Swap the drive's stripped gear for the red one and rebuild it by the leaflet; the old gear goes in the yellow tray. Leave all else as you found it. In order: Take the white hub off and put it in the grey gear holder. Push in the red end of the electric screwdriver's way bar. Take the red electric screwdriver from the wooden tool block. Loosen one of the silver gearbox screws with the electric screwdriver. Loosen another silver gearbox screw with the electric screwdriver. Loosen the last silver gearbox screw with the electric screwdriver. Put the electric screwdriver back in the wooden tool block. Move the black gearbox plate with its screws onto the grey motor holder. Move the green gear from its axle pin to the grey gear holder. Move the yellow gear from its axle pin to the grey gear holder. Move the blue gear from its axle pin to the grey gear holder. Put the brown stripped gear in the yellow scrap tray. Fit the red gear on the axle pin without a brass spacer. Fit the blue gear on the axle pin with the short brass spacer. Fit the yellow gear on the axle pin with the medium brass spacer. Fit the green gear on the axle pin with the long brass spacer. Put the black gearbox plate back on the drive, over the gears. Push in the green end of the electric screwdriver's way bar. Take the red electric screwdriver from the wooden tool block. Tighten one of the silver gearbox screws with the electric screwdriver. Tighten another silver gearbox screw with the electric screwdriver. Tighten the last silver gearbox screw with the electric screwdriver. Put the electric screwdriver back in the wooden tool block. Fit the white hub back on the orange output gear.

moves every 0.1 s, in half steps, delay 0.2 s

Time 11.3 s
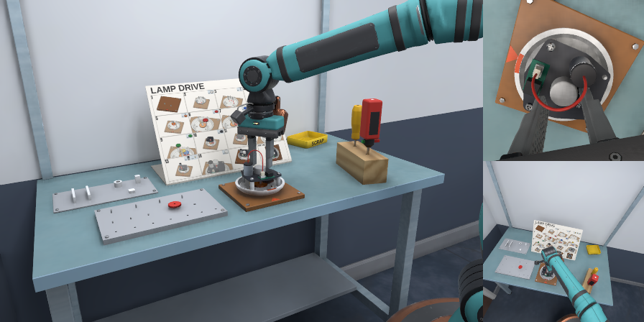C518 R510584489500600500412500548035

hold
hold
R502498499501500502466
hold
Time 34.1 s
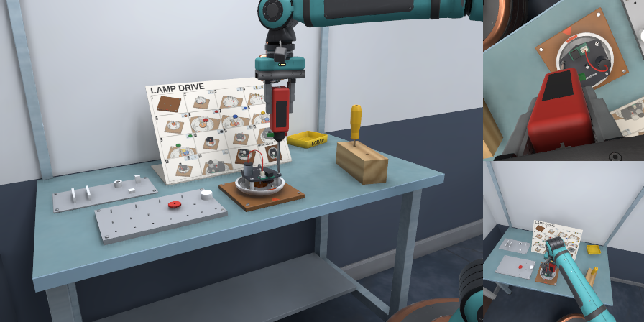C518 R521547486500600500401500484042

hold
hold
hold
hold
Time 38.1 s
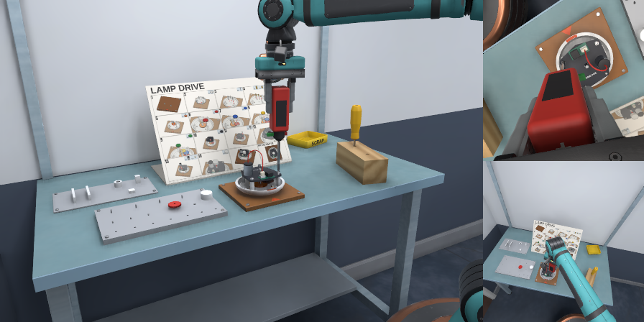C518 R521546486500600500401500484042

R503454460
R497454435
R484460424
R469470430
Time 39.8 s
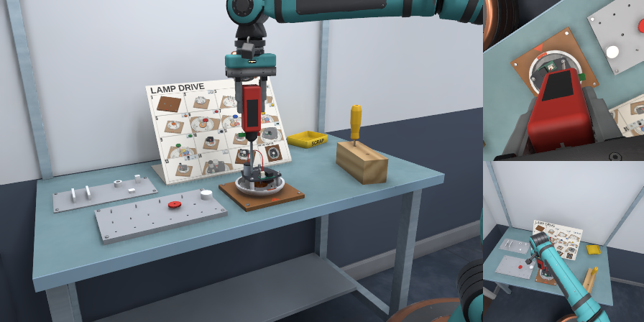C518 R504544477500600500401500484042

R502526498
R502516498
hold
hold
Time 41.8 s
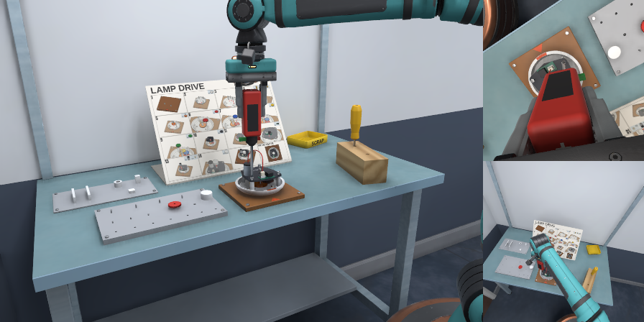C518 R504547477500600501401500484042

hold
hold
hold
hold
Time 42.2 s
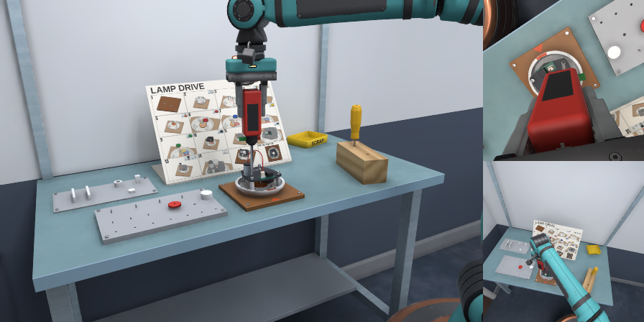C518 R504547477499600500401499484042

R500512498
hold
hold
hold
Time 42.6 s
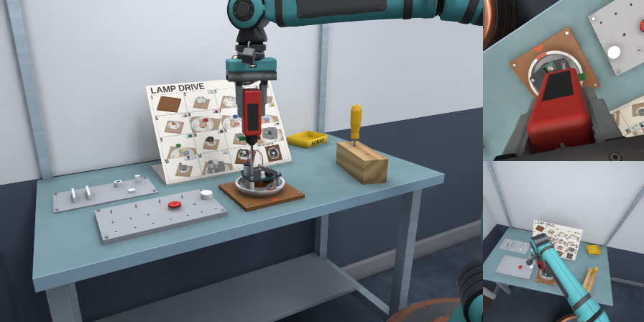C518 R504547477499600500401499484042

hold
hold
hold
R502512500
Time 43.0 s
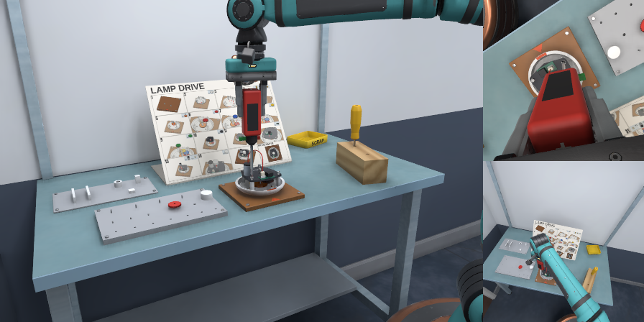C518 R504547477500600500401500484042

hold
hold
hold
hold
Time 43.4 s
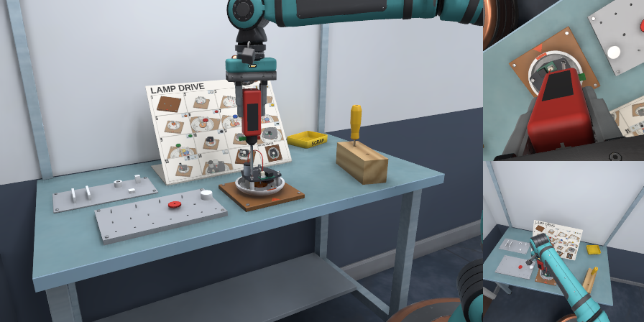C518 R504547477499600500401499484042

hold
hold
hold
hold
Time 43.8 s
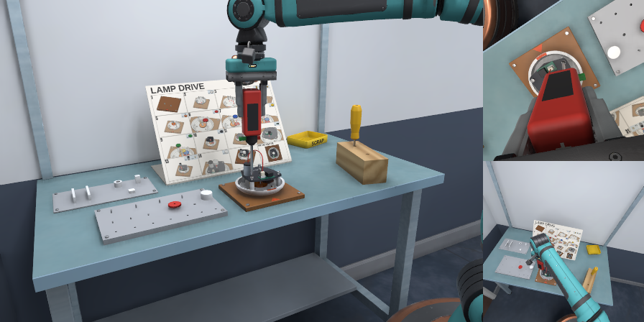C518 R504547477499600500401499484042

hold
R500500498
R500486498
R502468498
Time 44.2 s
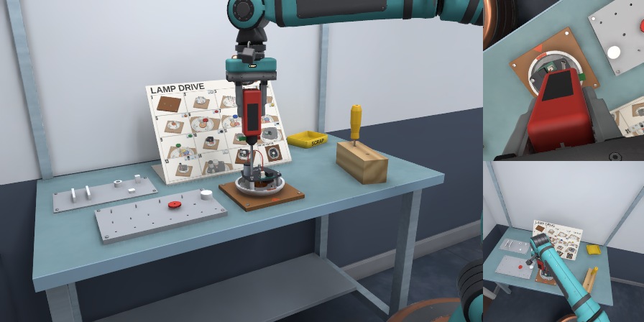C518 R504547477499600500401499484042

R506446499
R514418500
R524398502
R541386507
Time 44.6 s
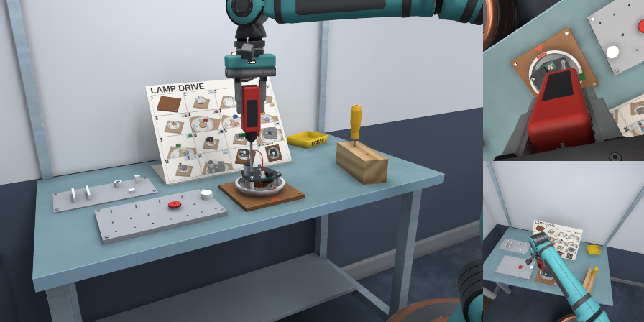C518 R504542477500600500401500484042

R561386510
R587402516
R606424521
R623452530
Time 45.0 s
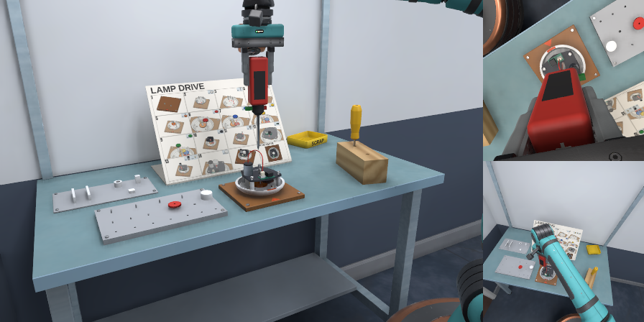C518 R511524478499600500401499484042

R630474535
R633494540
R631510544
R628522549
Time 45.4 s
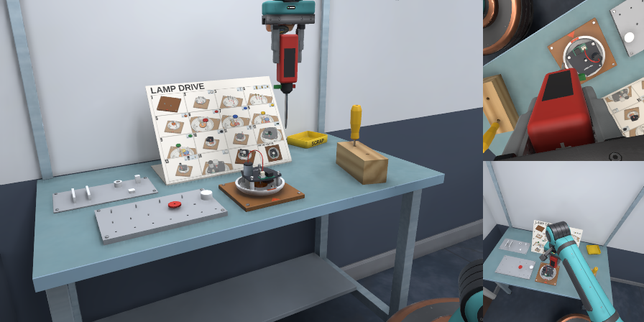C518 R531516484499600500401499484042

R625532553502498498500
R622538557
R620544558
R617548563
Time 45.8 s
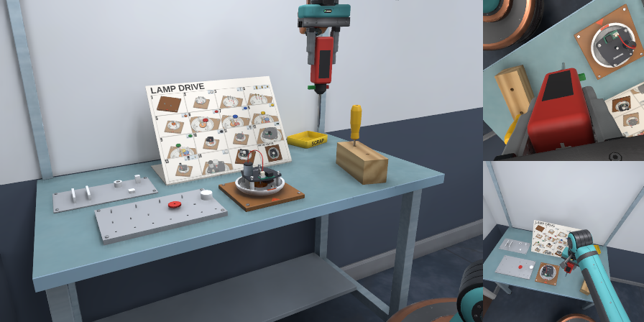C518 R552520492499600500401499483042

R614552566
R610556570
R606556569
R591552562
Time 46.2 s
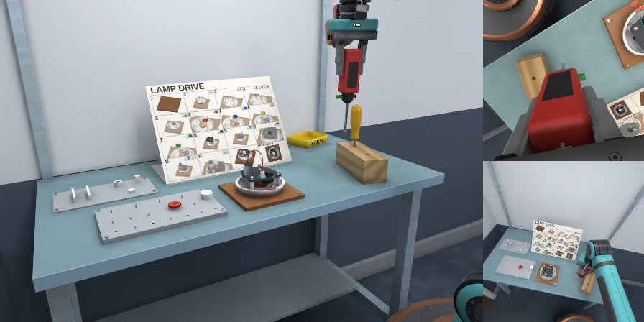C518 R571529502499600500401499483042

R574542551
R547528534
hold
hold
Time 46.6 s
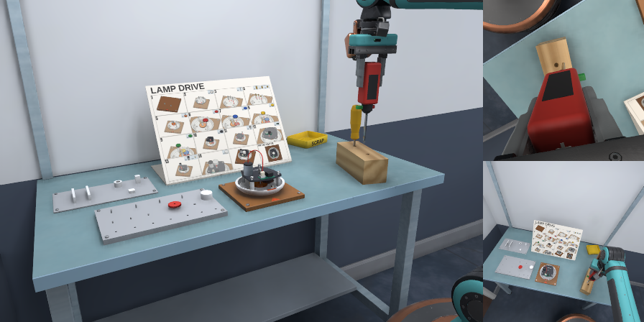C518 R585537512499600500401499483042

R502498500500500500500
hold
hold
R502518498
R502538500
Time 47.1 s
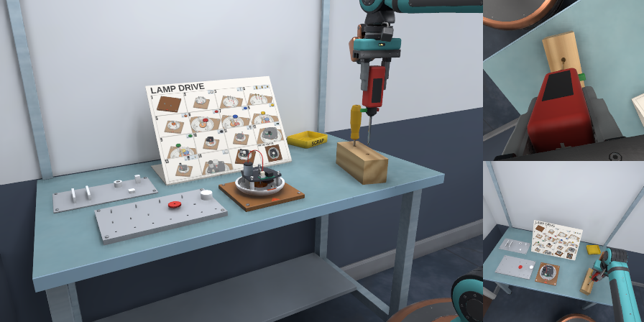C518 R587538514500600500401500483042

R502554500
R500558498
R500568498
R500576498
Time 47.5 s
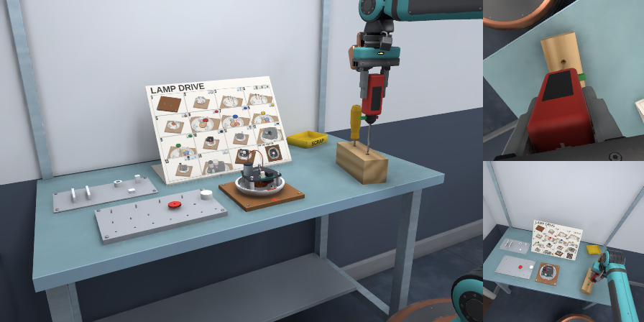C518 R587546514500600500401500483042

R502572498
R502556498
R502532498
hold
